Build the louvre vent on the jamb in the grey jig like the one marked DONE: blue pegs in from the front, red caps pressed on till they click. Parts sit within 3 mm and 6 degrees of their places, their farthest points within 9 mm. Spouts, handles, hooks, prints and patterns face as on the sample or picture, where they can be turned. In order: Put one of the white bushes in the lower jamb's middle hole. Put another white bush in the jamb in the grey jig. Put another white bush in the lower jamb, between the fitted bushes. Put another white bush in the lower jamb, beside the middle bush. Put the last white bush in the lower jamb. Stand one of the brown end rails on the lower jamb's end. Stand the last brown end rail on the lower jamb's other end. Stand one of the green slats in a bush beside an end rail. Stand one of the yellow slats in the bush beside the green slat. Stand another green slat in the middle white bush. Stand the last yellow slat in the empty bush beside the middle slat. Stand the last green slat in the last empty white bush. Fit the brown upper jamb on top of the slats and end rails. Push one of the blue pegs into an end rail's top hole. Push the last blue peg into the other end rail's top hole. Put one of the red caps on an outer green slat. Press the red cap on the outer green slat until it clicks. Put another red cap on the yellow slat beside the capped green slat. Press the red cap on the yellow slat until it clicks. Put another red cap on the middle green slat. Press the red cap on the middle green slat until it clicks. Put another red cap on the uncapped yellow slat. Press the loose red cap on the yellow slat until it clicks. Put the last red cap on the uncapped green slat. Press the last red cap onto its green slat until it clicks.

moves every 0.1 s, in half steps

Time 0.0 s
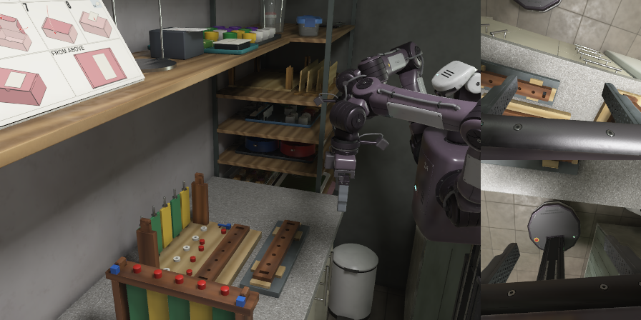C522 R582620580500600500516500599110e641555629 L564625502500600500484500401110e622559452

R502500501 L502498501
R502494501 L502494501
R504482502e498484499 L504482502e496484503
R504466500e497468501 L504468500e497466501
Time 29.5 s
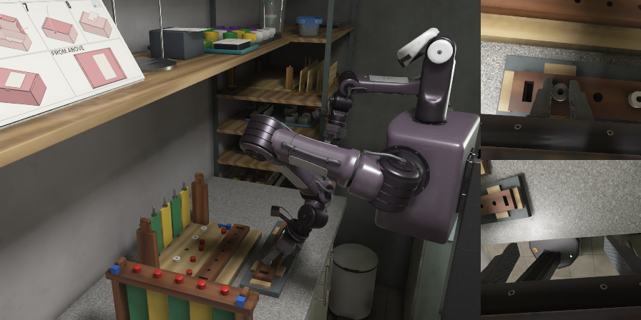C522 R582650635479595478543529586110e667580629 L519691533443579521535500594021e514581494

hold
hold
hold
L504518495e494518495
L504524495e491526491
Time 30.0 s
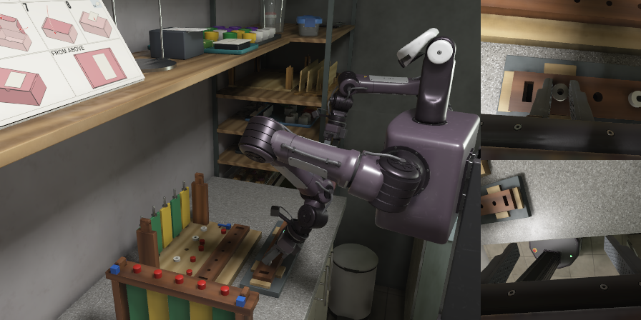C522 R582650635479595478543529586110e667580629 L519691533443579521535500594021e513582493

L504528495e488534488
L503526495e490530488
L503516495e494516490
L502508496
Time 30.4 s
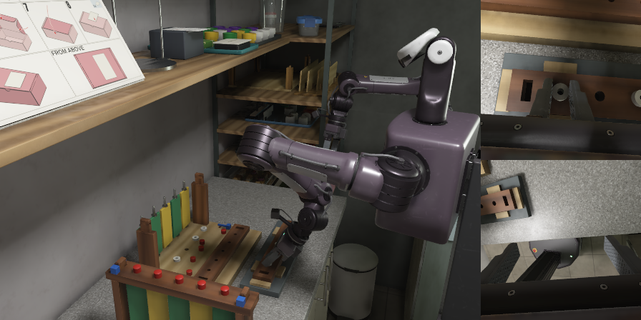C522 R582650635479595478543529586110e667580629 L520693533443579521535500594021e512586491

L502504496499500497500
L502498496499500497510
L502498496501500498508
hold
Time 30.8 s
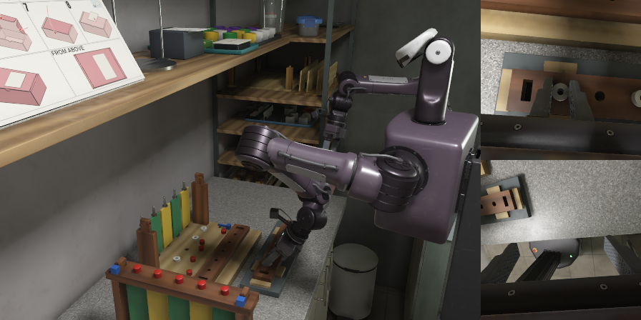C522 R582650636480595478543529585110e668581629 L519693533444580521535500594021e512586490

L502498496500500500500
hold
hold
hold
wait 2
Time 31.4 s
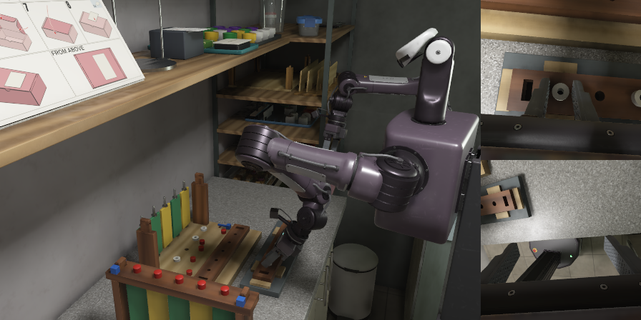C522 R582650635480595478543529586110e668581629 L520693533444580521535500594029e512586490

hold
L502500496
hold
L502500496
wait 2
L502482496
L496466498
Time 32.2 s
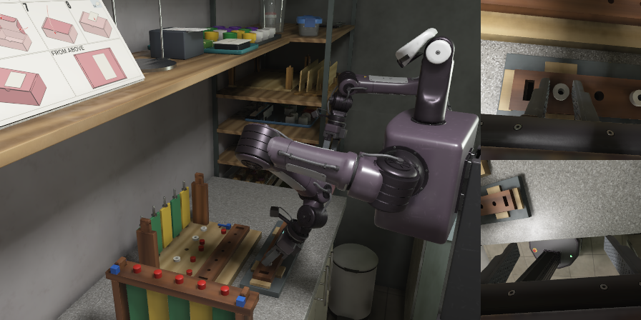C522 R582650635480595478543529586110e668581629 L520692533444580521535500594029e512585490

L474466503
L447474508499500497500e485486430
L419488511e477518402
L400500513499500497500e479546394
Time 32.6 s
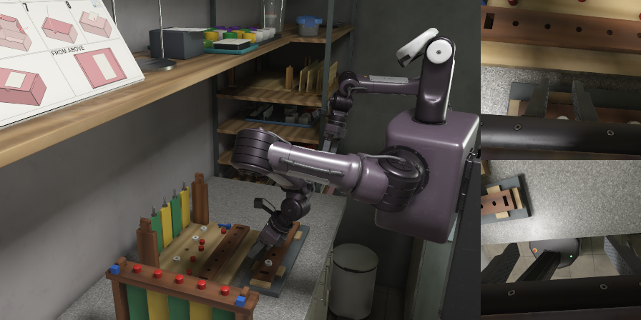C522 R582650635479595478543529586110e668581629 L506686535445581520535500594029e509583475

L394506512499500497500e490538417
L394506512499500497500e498518450
L396504516499502497500e500504478
L397502519
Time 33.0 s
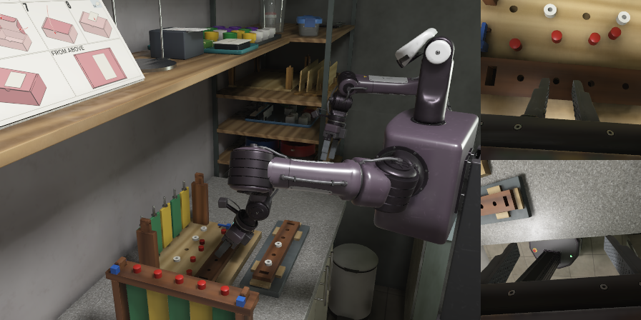C522 R582650635480595479543529586110e668581629 L481688539448583519535500594029e507588463

L395502518501500498500
L395504515499500497500e496528507
L398504512499500497500
L405506511
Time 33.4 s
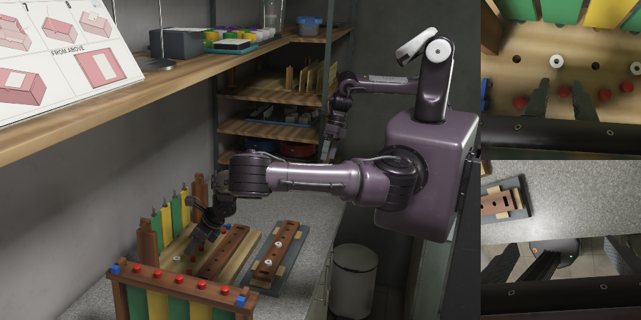C522 R582650635480595479543529586110e668580629 L458689542449584519535500594029e507592464

L430502510501500498500
L457500506
L481498502
hold
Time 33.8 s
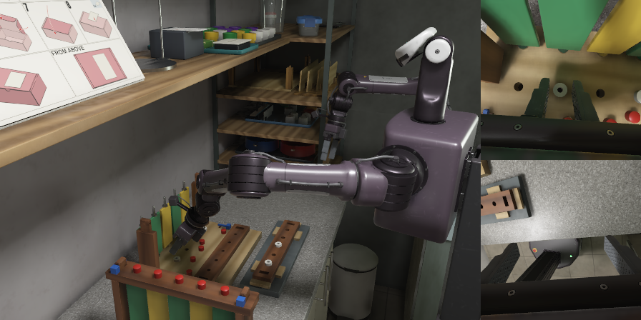C522 R582650635480595478543529586110e668580629 L449689544450585519535500594029e507594468

hold
hold
L498508499
L498516499
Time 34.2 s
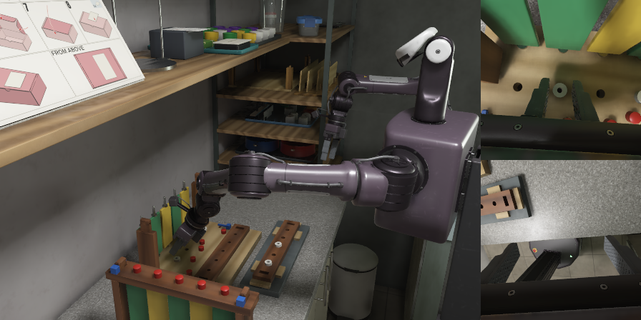C522 R582650635479595478543529586110e668580629 L449690544450584519535500594029e507594469

L498524499
L498528499
L501528498
L500518496
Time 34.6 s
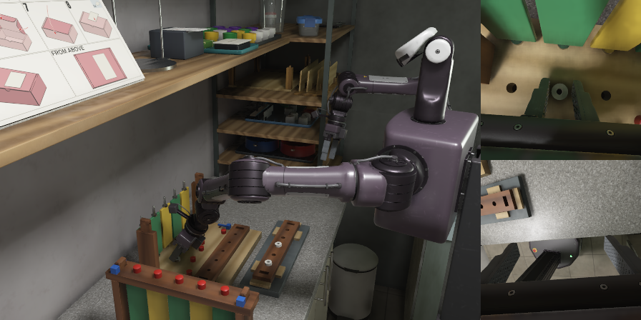C522 R582650635480595478543529586110e668580629 L449696544450584519535500594029e507598471

L502508496
L502502496
hold
L502498496500500500471
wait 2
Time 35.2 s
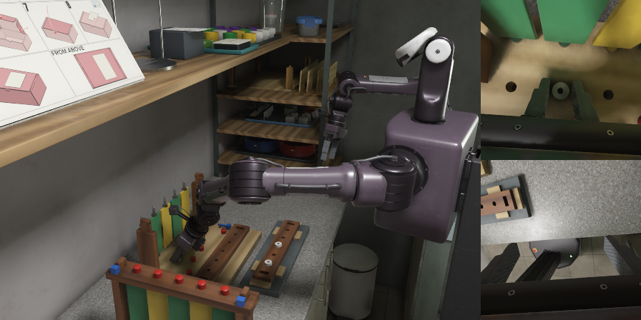C522 R582650635479595478543529586110e668580629 L449697544450584519535500594029e507598471

hold
hold
hold
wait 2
L499484497
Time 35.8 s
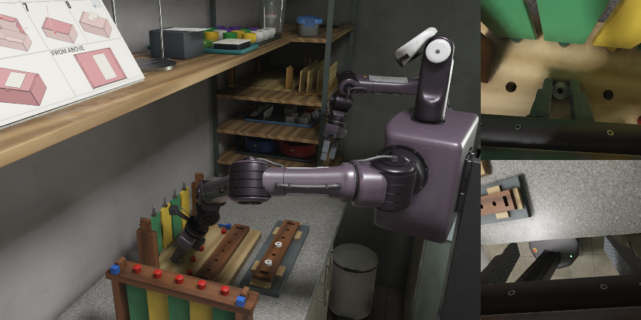C522 R582650635480595478543529586110e668580629 L449697544450584519535500594021e507598471

L504468497
L517456497
L533452496
L561466499e500478491
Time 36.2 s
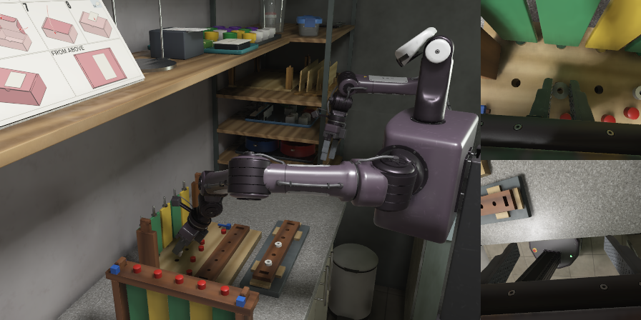C522 R582650635480595478543529586110e668580629 L451690544450584519535500594021e507594467

L586484498e501484494
L599494498e501490498
L601494498
L601494498
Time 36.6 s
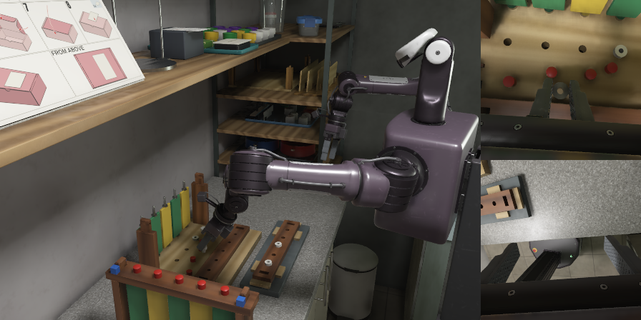C522 R582650635480595478543529586110e668581629 L473686544450584519535500594021e507590465

L602494497500498500500
L602494497
L603494499
L603494499e504496551
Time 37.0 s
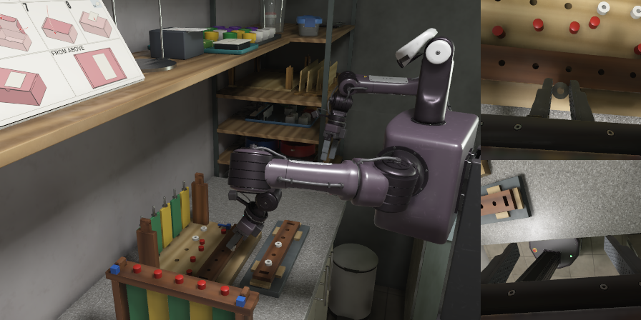C522 R582650635480595478543529586110e668581629 L493685544449584519534500594021e507591470

L601494498e507494563
L598494499e516474577
L597496498e527458594
L577504498e530464584
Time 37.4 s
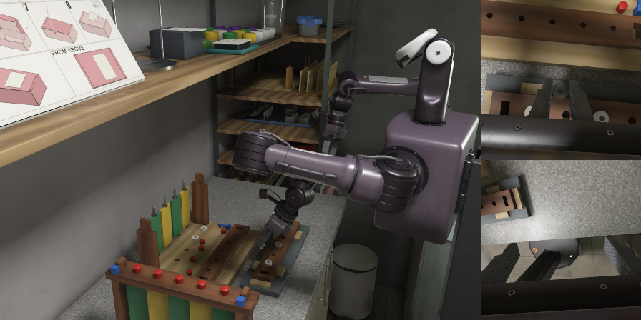C522 R582650635480595478543529586110e668581629 L518684545449584519535500594021e511585487

L553512497e525480562
L527518495e515496537
L507518495
L502512496
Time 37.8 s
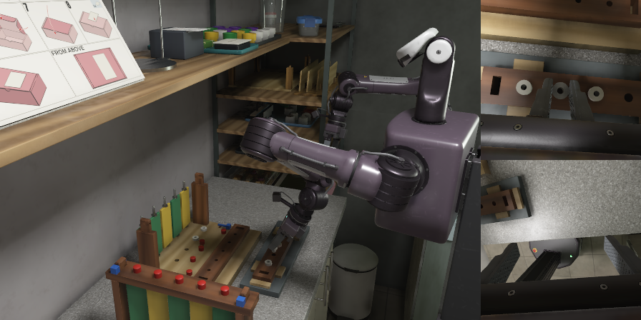C522 R582650636479595478543529586110e668580629 L525687545449584518534500594021e514583496

L501506498
L501502498
hold
hold
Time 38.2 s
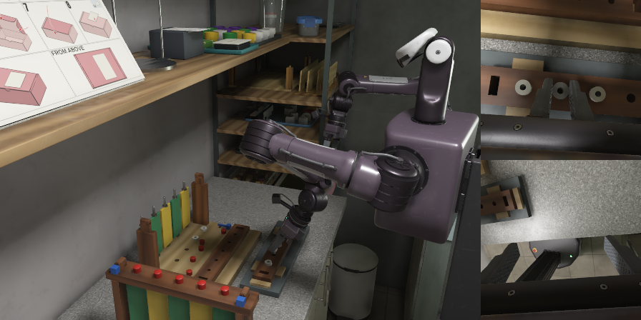C522 R582650635480595478543529586110e668581629 L525688545449584518534500594021e514584496

hold
L501506498
L501512498
L501514498
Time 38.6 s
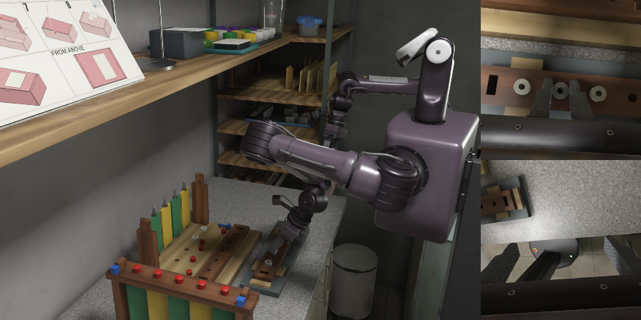C522 R582650635479595478543529586110e668581629 L525690545449584518534500594021e514585497

L501512498
L502518496
L502522496
L502522496
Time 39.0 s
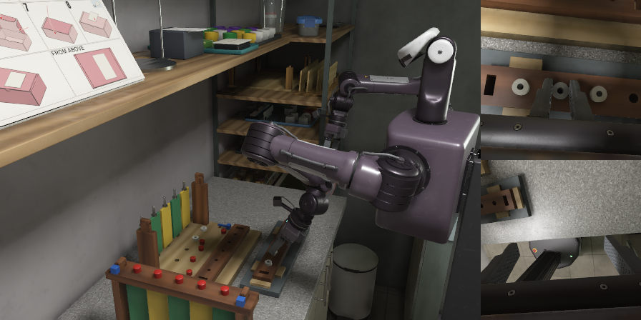C522 R582650635479595479543529586110e667580629 L525690545448583519534500594021e515586498

hold
hold
hold
L504520495
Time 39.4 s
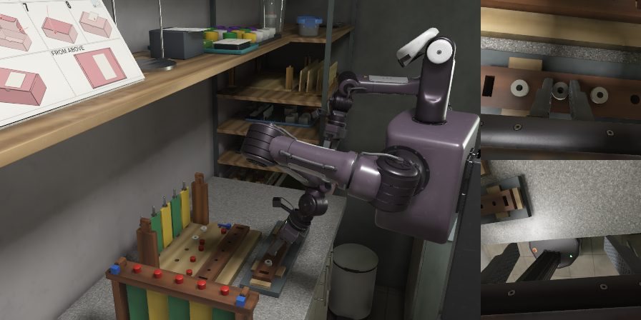C522 R582650635480595478543529586110e667580629 L524691545448583519534500594021e515586498

L505524494
L507528495
L508528493
L507520495
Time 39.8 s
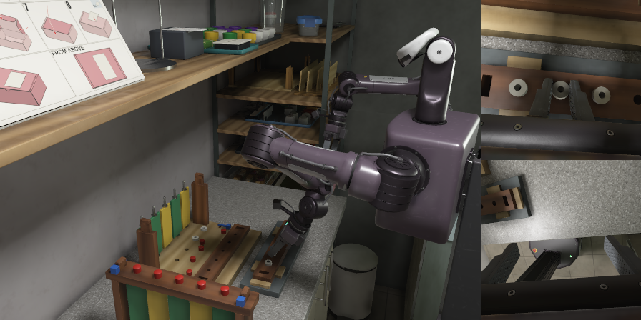C522 R582650635479595478543529586110e667580629 L524693545448583519534500594021e515588499

L505510494
L505504494
L504500495498498495510
L504498495499498497507
